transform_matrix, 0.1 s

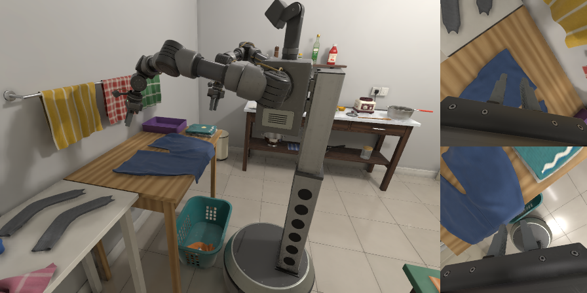R 488 -220 361, 17 12 -98, -30 -94 -17, 26. L 750 233 367, 32 19 -93, 74 -66 13, 26. Base. Camera -38 1000 714, 33 -85 -42, -93 -37 2
right matrix: 0.938 -0.304 0.168 0.488 -0.325 -0.938 0.119 -0.220 0.121 -0.166 -0.979 0.361; gripper: 0.026
left matrix: 0.588 0.741 0.325 0.750 0.729 -0.659 0.186 0.233 0.352 0.127 -0.927 0.367; gripper: 0.026
base: 0.000 0.000 0.000

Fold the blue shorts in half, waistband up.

right matrix: 0.950 -0.267 0.162 0.496 -0.288 -0.949 0.126 -0.201 0.120 -0.166 -0.979 0.361
left matrix: 0.589 0.740 0.325 0.750 0.728 -0.660 0.185 0.231 0.352 0.128 -0.927 0.368
base: 0.000 0.000 -0.033
